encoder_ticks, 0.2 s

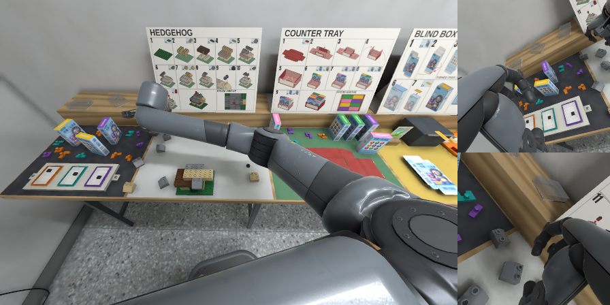R joints 68 9 -57 71 30 -80 62, 663 121 67, -1 1 -100, 100 9 -1, 22, tips 17 19 107, 26 73 109, 6 44 75, -13 40 66. L joints 108 137 -79 140 105 -74 29, 399 386 304, 1 -1 -100, -100 -2 -1, 22, tips 18 -20 107, 26 -73 109, 6 -44 75, -13 -40 67. Torso joints 529. Head -14 51. Camera 124 -18 498, 61 -15 -77, -24 -97 0
2819,2150,1403,2855,2385,1139,2758,22,17,19,107,26,73,109,6,44,75,-13,40,66,3281,3610,1152,3639,3239,1209,2379,22,18,-20,107,26,-73,109,6,-44,75,-13,-40,67,529,1887,2625

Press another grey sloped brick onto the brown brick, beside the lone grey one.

2813,2153,1383,2849,2384,1160,2770,22,17,19,107,26,73,109,6,44,75,-13,40,67,3280,3611,1151,3640,3238,1210,2379,22,18,-20,107,26,-72,109,6,-44,74,-13,-40,67,529,1888,2624
